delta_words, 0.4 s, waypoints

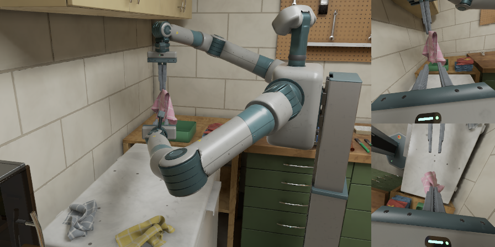R -105 275 1406, 0 100 0, -100 0 7, 2. L -102 397 1260, -2 4 100, 100 0 2, 30. Base. Camera 665, 0 30 95, 100 -1 0

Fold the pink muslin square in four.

R right 0 open 2 L right 14 down 8 away 33 tipaway 2 ccw 5 B500500500
